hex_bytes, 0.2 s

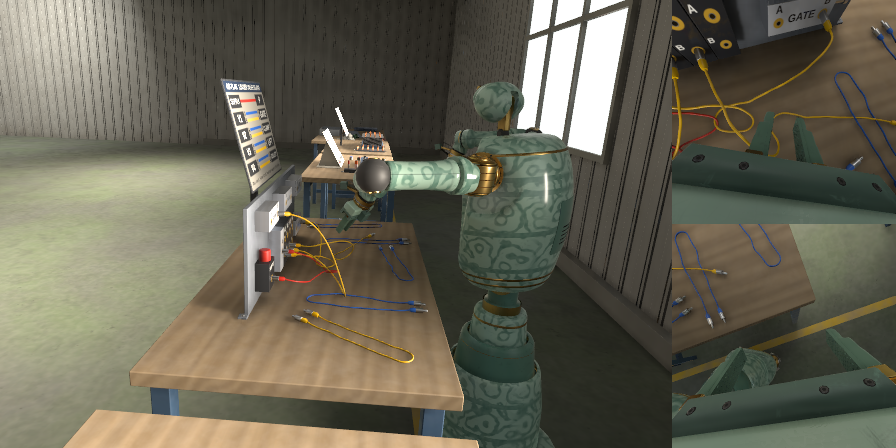R 450 361 1991, -40 91 9, 20 -1 98, 110. L 40 454 1594, -46 81 35, 60 0 80, 28. Base. Camera 1429, 1 27 96, 100 -4 0

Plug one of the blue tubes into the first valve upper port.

80080080080080080000079A9D37E36EC818976BF9800800800
